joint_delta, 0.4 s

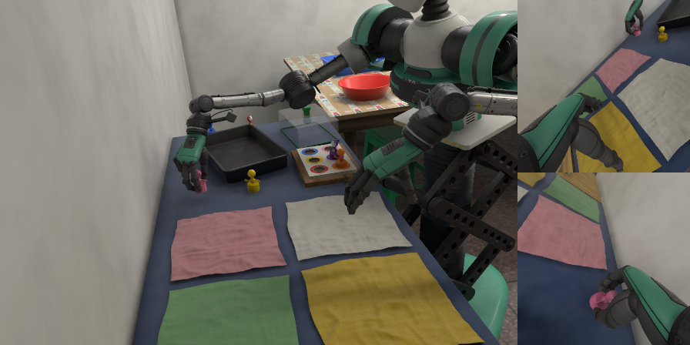R joints 67 22 -30 51 58 -69 -35, 701 -208 54, 0 0 -100, 75 66 0, 27, tips 15 24 124, 24 66 126, 6 66 125, -10 41 57, -22 42 51. L joints 34 82 -19 119 85 -61 3, 481 297 159, 0 -1 -100, -87 49 -1, 96, tips 15 12 123, 21 -106 124, 4 -106 125, -13 -107 122, -28 -104 102. Torso joints 206. Base. Camera 968 875 608, -34 -83 -44, -89 43 -11

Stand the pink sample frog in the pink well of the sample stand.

R445578526710500416619485t500515496i499493498m500493498r500501499l500500500 L500501500501500500501500
